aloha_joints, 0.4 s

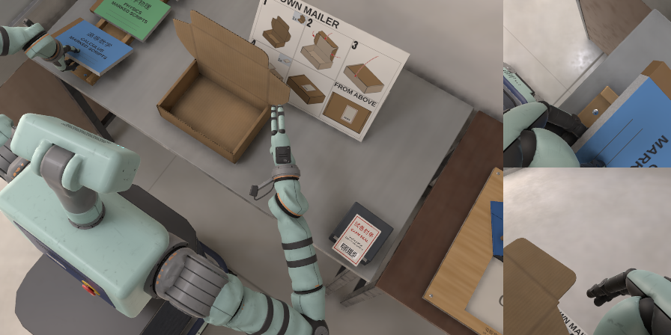R joints 16 55 -13 133 25 -19 41, 485 -153 237, 67 53 -53, 42 32 85, 81, tips 13 -10 103, 18 89 104, 3 90 105. L joints 9 113 -34 117 -104 39 21, 411 492 82, 81 3 -58, 58 3 81, 8, tips 14 -32 102, 20 -53 104, 5 -54 104. Torso joints 199. Base. Camera 51 -390 1318, 27 20 -94, 57 -82 -1
[0.159, 1.965, -0.591, 2.037, -1.824, 0.679, 0.373, 0.10, 0.014, -0.032, 0.102, 0.020, -0.053, 0.104, 0.005, -0.054, 0.104, 0.274, 0.958, -0.231, 2.328, 0.441, -0.339, 0.723, 1.00, 0.013, -0.010, 0.103, 0.018, 0.089, 0.104, 0.003, 0.090, 0.105, 0.199, 0.000, 0.000, 0.000]

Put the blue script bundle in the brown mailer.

[0.240, 2.080, -0.461, 2.048, -1.610, 0.896, 0.196, 0.00, 0.017, -0.058, 0.089, 0.017, -0.037, 0.098, 0.004, -0.043, 0.101, 0.274, 0.958, -0.232, 2.328, 0.441, -0.339, 0.723, 1.00, 0.013, -0.010, 0.103, 0.018, 0.089, 0.104, 0.003, 0.090, 0.105, 0.199, 0.000, 0.000, 0.000]
